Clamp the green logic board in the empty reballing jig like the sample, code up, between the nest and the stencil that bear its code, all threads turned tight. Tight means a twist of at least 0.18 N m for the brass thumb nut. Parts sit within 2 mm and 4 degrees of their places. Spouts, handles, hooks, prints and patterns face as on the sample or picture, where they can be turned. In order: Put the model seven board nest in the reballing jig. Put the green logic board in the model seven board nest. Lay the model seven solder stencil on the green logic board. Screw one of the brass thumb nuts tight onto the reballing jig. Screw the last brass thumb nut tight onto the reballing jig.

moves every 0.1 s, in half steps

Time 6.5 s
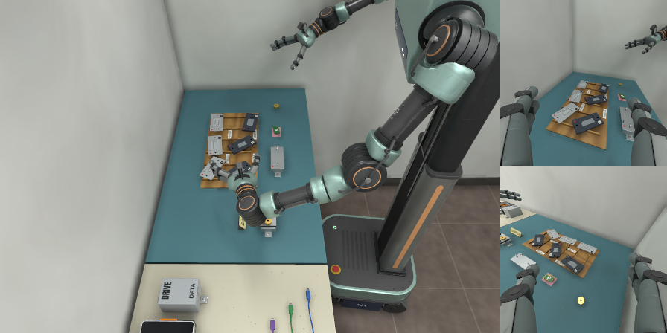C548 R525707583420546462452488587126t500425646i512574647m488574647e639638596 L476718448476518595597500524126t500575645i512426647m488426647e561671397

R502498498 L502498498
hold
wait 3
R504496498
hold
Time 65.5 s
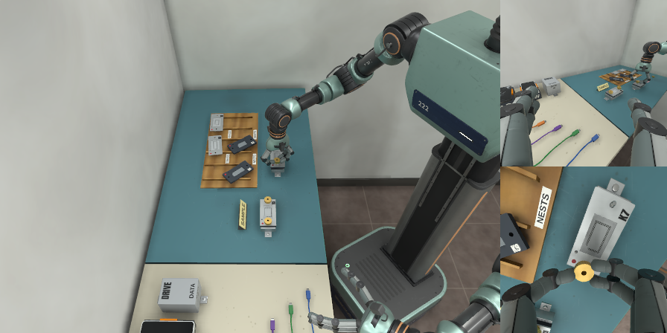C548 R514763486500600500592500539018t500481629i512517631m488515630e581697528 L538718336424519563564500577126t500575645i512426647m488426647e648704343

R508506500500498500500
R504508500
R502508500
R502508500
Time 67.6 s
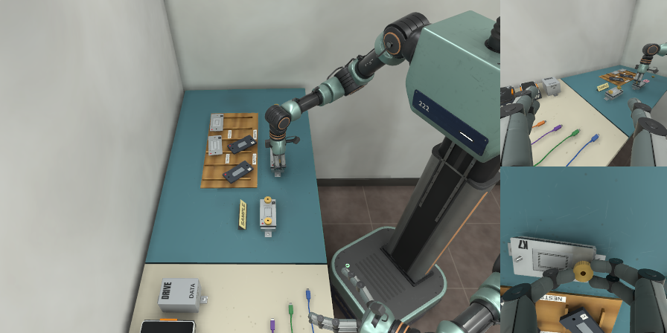C548 R513765486500600500506500400017t500481630i512517630m488514629e582698526 L538718336424519563564500577126t500575645i512426647m488426647e648704343

R500502504500616500500
R500502504502616500500
R502502504502618500500
R502502504502620500500
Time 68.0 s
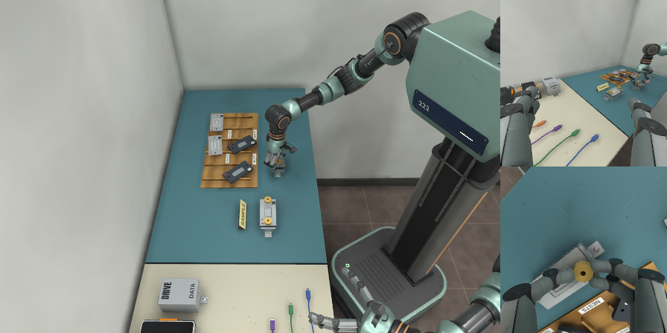C548 R513765487500600499432500427017t500481630i512517630m488514629e582697527 L538718336424519563564500577126t500575645i512426647m488426647e648704343

R502502504502620500500
R502502504500618498500
R504502504500618498500
R504502502500618498500
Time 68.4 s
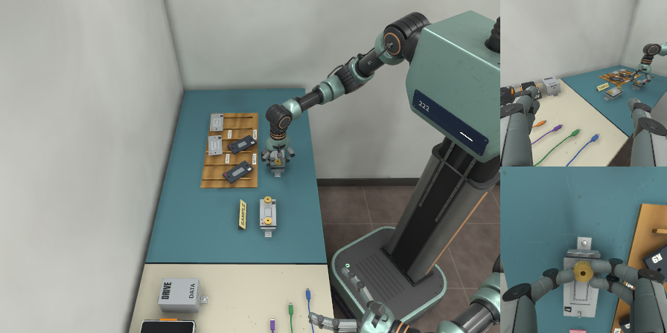C548 R514765487500600499400500501017t500481630i512517630m488514629e582697528 L538718336424518563564500577126t500575645i512426647m488426647e648704343

R504502502502618498500
R504502502502618498500
R504502500500618498500
R504502500500620498500
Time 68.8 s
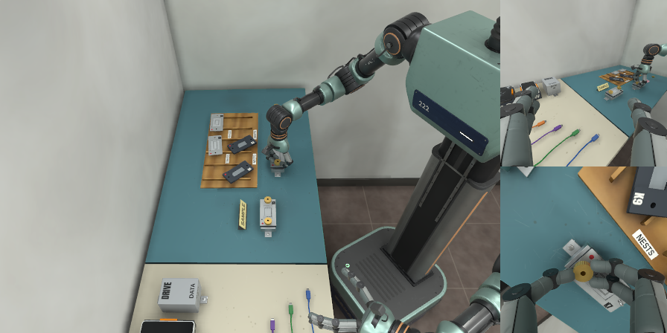C548 R514765487500600500433499574017t500481630i512517630m488514629e582697527 L538718336424518563564500577126t500575645i512426647m488426647e648704343

R502502500500618498500
R502502500500618500500
R502498500498616500500
R502496500498620500500
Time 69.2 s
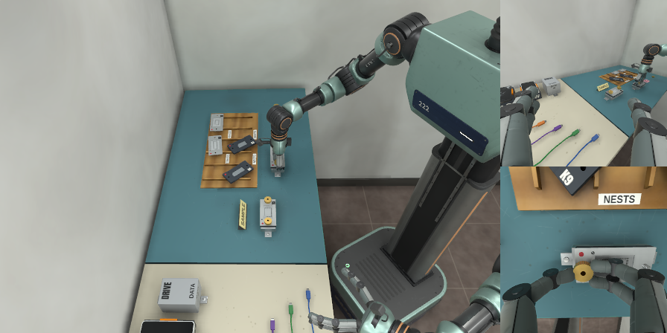C548 R515765487500600501509499600017t500481630i512517630m488514629e583698527 L538718336424518563564500577126t500575645i512426647m488426647e648704343

R500494500498620500500
R500492498500610500500t500520487i500482491
R500492500500572500500
R500492500498530502500
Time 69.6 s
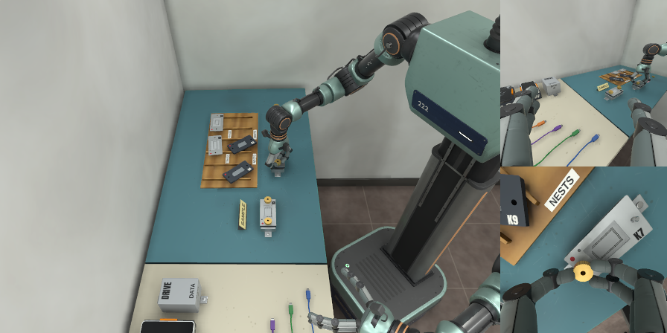C548 R514765486501600501572499569017t500481630i512517631m488514630e582698526 L538718336424519563564500577126t500575645i512426647m488426647e649704343

hold
hold
Rt500516490i500486493m500489494
R500494502498496502500t500506497i500495498m500496498
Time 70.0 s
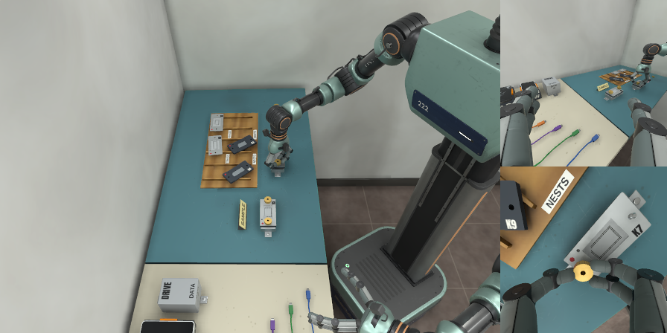C548 R514765486501600500574499567017t500481630i512517631m488514630e582698527 L538718336424519563564500577126t500575645i512426647m488426647e649704343

R500494502498494502500t500499500i500501500m500501500
R500496502500490502500t500498500i500502500m500502500
R498500502500478500500t500496499i500503499m500503499
R498502502500462500500t500496499i500504499m500504499
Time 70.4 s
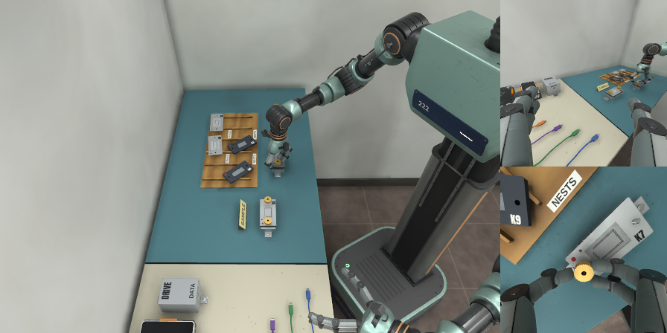C548 R514765486500600500566500575022t500478630i512519631m488517630e582698527 L538718336424519563564500577126t500575645i512426647m488426647e649704343

R500502502498430500500t500496499i500504500m500507500
R502500500498402500500t500499500i500503500m500507501
R502498500500386500500m500504501
R504498500500384500500t500501500
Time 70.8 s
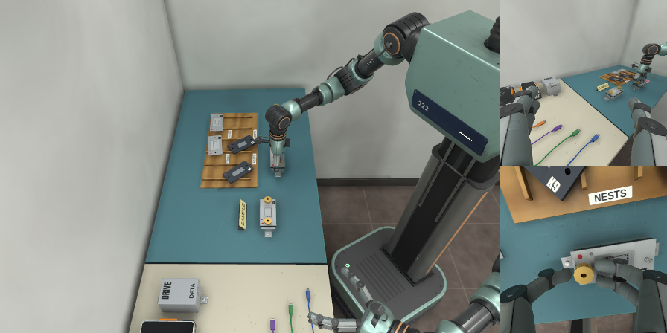C548 R514765486500600500504500600029t500476630i512522631m488523631e582698527 L538718336424519563564500577126t500575645i512426647m488426647e648704343

R504498500500382500500
R504498502500382500500m500499500
R502498500498382502500
R502498502498382500500
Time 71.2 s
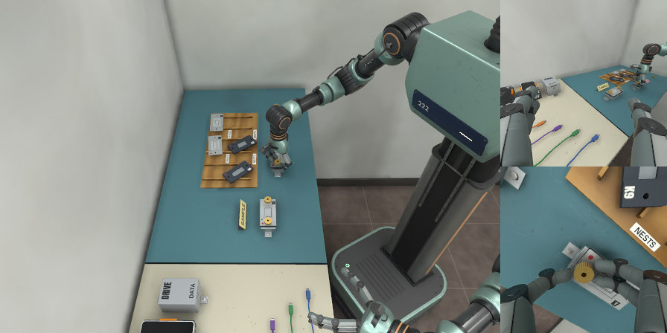C548 R514765486500600500428500570028t500477630i512522631m488522631e582698527 L538718336424519563564500577126t500575645i512426647m488426647e648704343

R502498502500382500500
R502498502500384500500
R502498500500382500500
R502498502500380500500
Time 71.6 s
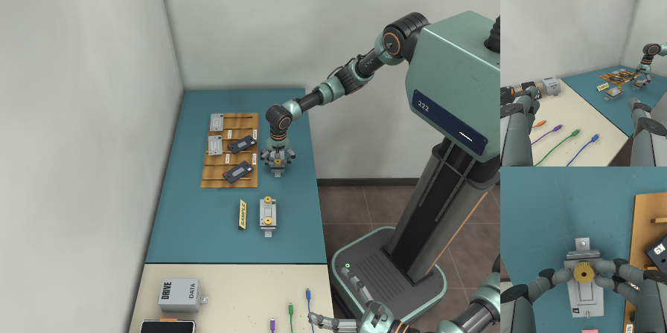C548 R514765487500600500400500505028t500477630i512522631m488522631e582698527 L538718336424519563564500577126t500575645i512426647m488426647e648704343

R502498502500382500500
R502498502498384500500
R500498500498382500500
R500498500500382500500
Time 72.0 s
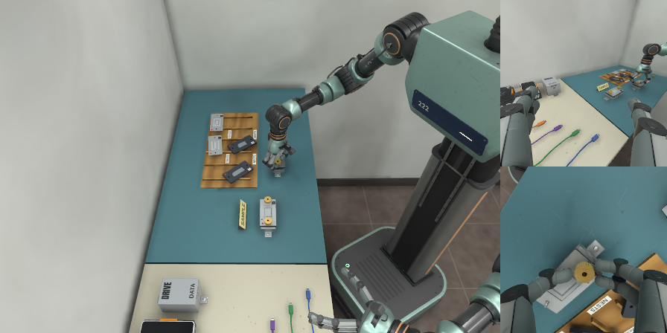C548 R514765487500600500436500423028t500477630i512522631m488522631e582697527 L538718336424519563564500577126t500575645i512426647m488426647e648704343

R500498500500384502500
R502498502500380502500
R502498502500382500500
R502498500500384500500
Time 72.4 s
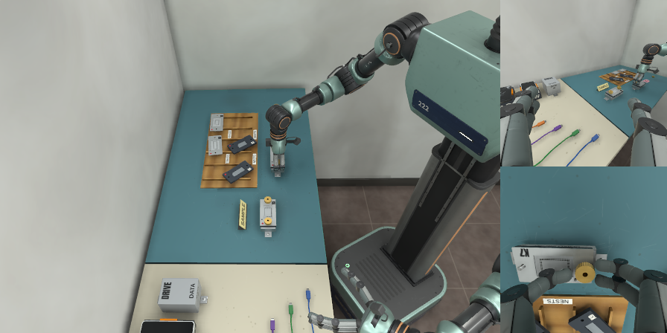C548 R514765487500600500505500400028t500477630i512522631m488522631e582697527 L538718336424519563564500577126t500575645i512426647m488426647e648704343

R500498500500384500500
R500498500500382500500
R500498500500382500500
R502498498500382500500
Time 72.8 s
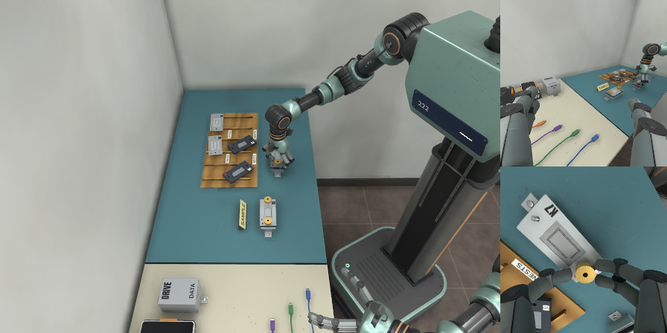C548 R514765487500600500583500443028t500477630i512522631m488522631e582697527 L538718336424519563564500577126t500575645i512426647m488426647e648704343

R502498500500382500500
R502498500500380500500
R502498500500382500500
R502498498498390500500
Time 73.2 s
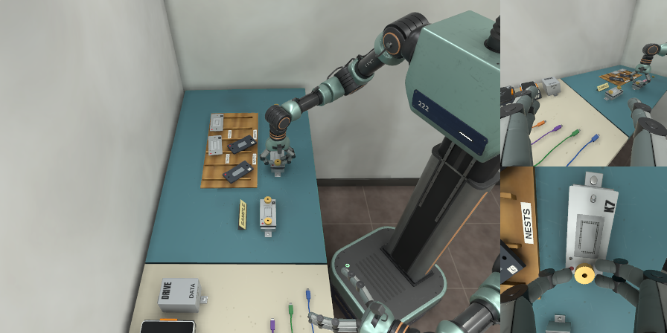C548 R514765487500600500597500523028t500477630i512522631m488522631e582698527 L538718336424519563564500577126t500575645i512426647m488426647e648704343

R502498500498428500500
hold
hold
R502498500
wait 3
R502498498
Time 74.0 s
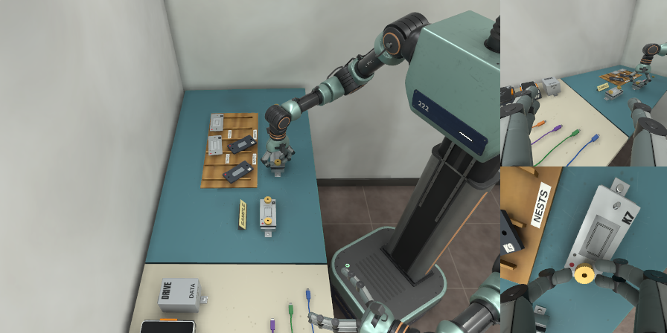C548 R514765487500600500590500543028t500477630i512522631m488522631e582697527 L538718336424519563564500577126t500575645i512426647m488426647e648704343

hold
hold
hold
Rt500505500i500495500m500495500
hold
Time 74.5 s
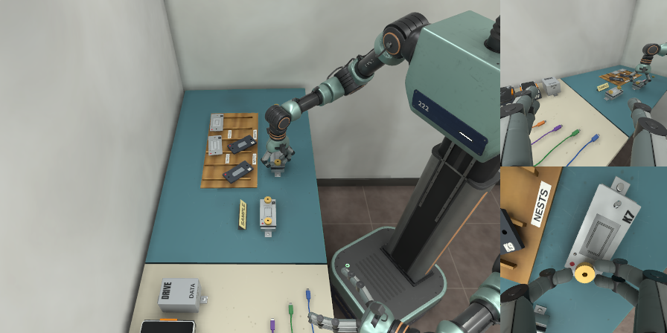C548 R514765486500600500590500543024t500479630i512521631m488520631e582698527 L538718336424519563564500577126t500575645i512426647m488426647e648704343

R502498500500502500500i500495500m500495500
Rt500503500i500495500m500495500
R502498500500504502500t500498500i500499500m500495500
R502498500500506502500t500502498i500497498m500497498
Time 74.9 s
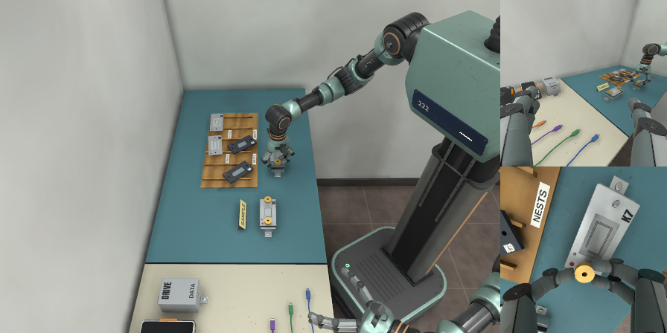C548 R514765486500600500591500541020t500480630i512518631m488516631e582698527 L538718336424519563564500577126t500575645i512426647m488426647e648704343

R500498502500518500500t500510493i500491495m500492495
R500498500500536500500t500517489i500486492m500487492
R500496500500568500500t500513493i500489495m500490494
R500496500500598500500t500514493i500487494m500487494
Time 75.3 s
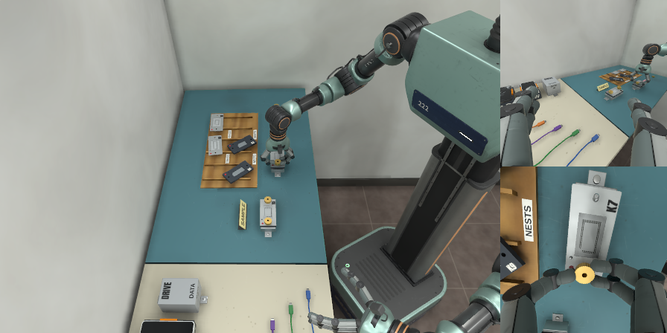C548 R514765487500600500600500507017t500482628i512517630m488516630e582698527 L538718336424519563564500577126t500575645i512426647m488426647e648704343

R502496500500614500500t500516491i500485493m500486492
R502496500500616500500t500517490i500484492m500485491
R502498500500616500500t500518489i500482491m500484490
R502498500500616500500
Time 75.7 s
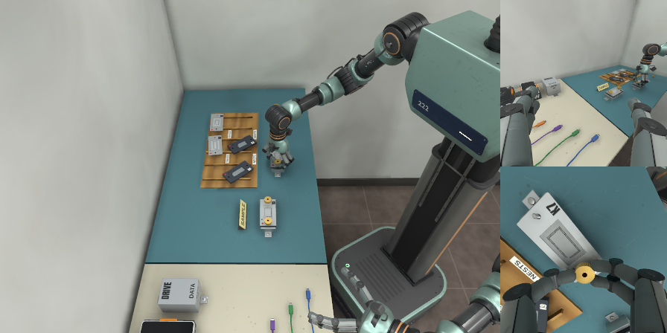C548 R514765487500600500573500431016t500482629i512517630m488515631e582698527 L538718336424519563564500577126t500575645i512426647m488426647e648704343

R502496500500616500500
R502498500500618500500
R502498500500616500500
R502498500500618500500
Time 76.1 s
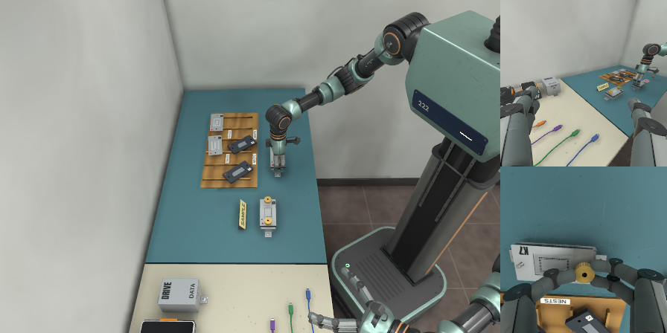C548 R514765487500600500499500400016t500482629i512517631m488515631e582697527 L538718336424519563564500577126t500575645i512426647m488426647e648704343

R502498500500618500500
R502498500502618500500
R502498500502618500500
R502498498500620500500
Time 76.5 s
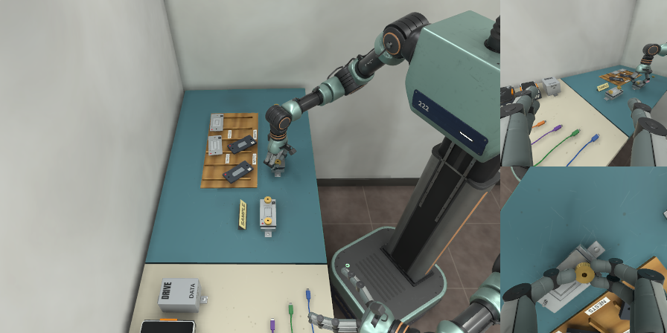C548 R514765487501600500425500434016t500482629i512517631m488515631e582698527 L538718336424519563564500577126t500575645i512426647m488426647e648704343

R502498498500616502500
R500498498500618500500
R500498498502618500500
R500498500502618500500
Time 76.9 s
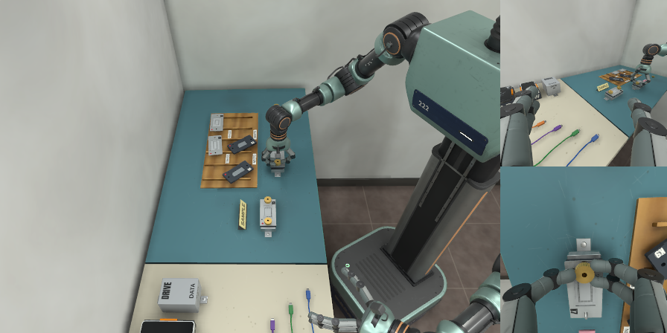C548 R514765486500600500401500511016t500482629i512517631m488515631e582698527 L538718336424519563564500577126t500575645i512426647m488426647e648704343

R500498500500616500500
R500498500500618500500
R500498500500616500500
R500498500502616500500
